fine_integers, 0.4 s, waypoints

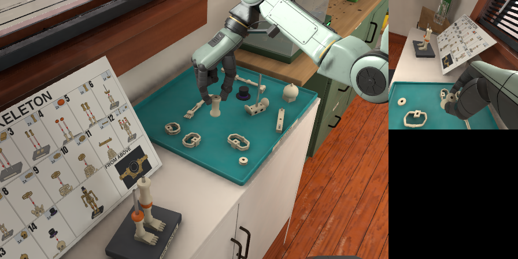R 526 -23 139, -10 8 -99, 63 78 0, 11, tips 19 34 149, 21 74 150, 8 54 76, -13 51 67. Camera 165 718 694, 38 -68 -63, -87 -49 0
52607,-2335,13856,-10081,-28422,-635,1099,1915,3424,14862,2079,7443,15048,835,5421,7604,-1340,5137,6741

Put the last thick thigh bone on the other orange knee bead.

51651,11582,19683,-15127,-26196,-1114,0,2045,4541,14589,2209,6310,14733,832,5426,7598,-1335,5056,6787
